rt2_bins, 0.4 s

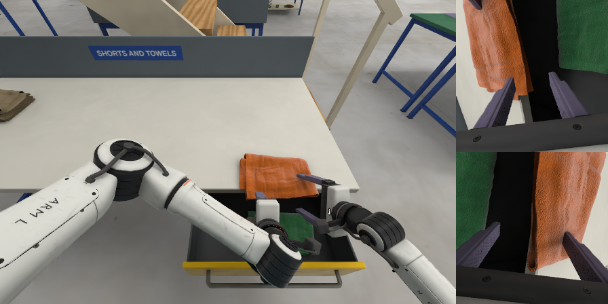R 451 -249 786, 69 24 -68, 70 0 71, 110. L 391 -96 819, 69 -5 -72, -72 0 -69, 60. Base. Head 0 49. Camera 148 0 1356, 65 0 -76, 0 -100 0

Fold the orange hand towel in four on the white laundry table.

0 128 128 137 128 128 128 36 128 128 128 128 128 128 136 128 128 128 128 128
